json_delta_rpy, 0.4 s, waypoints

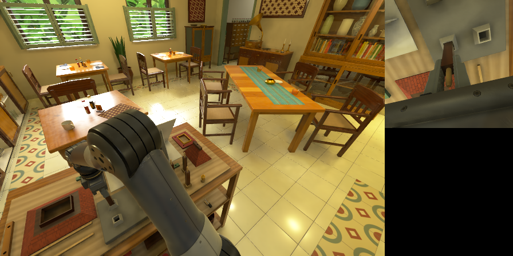R 505 183 139, -1 0 -100, -100 2 1, 17. Base. Camera 11 102 719, 65 -48 -59, -59 -80 0

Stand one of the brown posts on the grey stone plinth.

{"arm": {"position": {"x": 0.8, "y": 0.9, "z": -0.7}, "rotation": {"roll": -0.1, "pitch": 0.0, "yaw": 0.0}, "grip": 0.30}}
